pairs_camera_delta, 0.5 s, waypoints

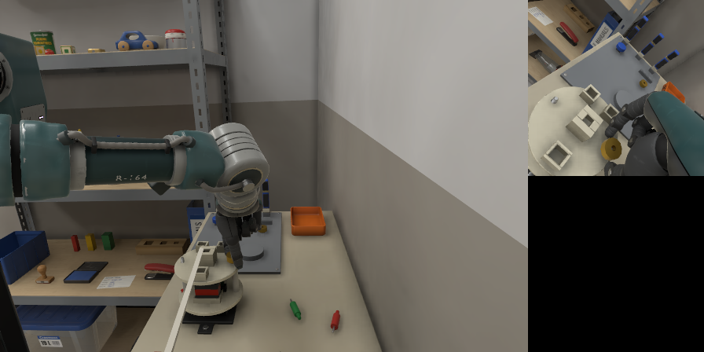R -54 137 556, 5 95 29, -11 -29 95, 14, tips 7 25 124, 24 65 126, 7 44 70, -10 41 61, -22 41 56. Base. Camera 397, -4 -95 -30

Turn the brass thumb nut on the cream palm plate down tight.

position x=+0 y=-1 z=+0 rotation rx=-0.1 ry=-0.5 rz=-0.4 grip=-14 thumb thumb_x=+4 thumb_y=+17 thumb_z=-1 index index_x=+0 index_y=-18 index_z=-4 middle middle_x=+0 middle_y=+0 middle_z=-1 ring ring_x=+0 ring_y=+0 ring_z=+0 little little_x=+0 little_y=+0 little_z=+0 | base forward=+0 left=+1 turn_left=+0.0
